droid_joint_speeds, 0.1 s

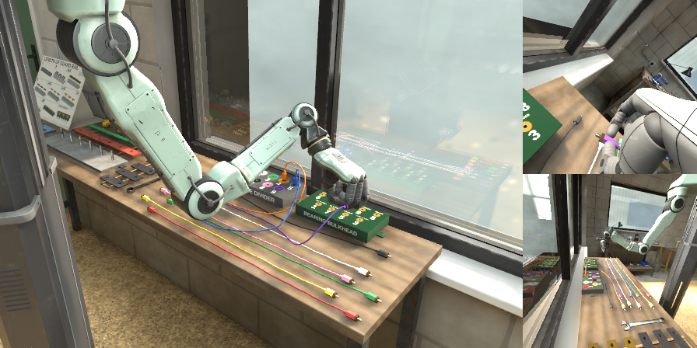R joints -25 20 96 -46 -103 55, 621 93 133, -2 -18 -98, 66 -74 12, 0, tips 22 41 129, 26 67 131, 8 54 78, -14 51 69. Torso joints 686. Base. Camera 182 -883 742, 19 88 -44, 98 -21 0

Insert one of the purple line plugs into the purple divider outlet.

[-0.54, -0.10, 0.19, -0.17, 0.08, -1.16, 1.00, 0.000, 0.000, 0.000, 0.000, 0.000, 0.000, 0.000, 0.000, 0.000, 0.000, 0.000, 0.000, 0.000, 0.000, 0.000, 0.00]
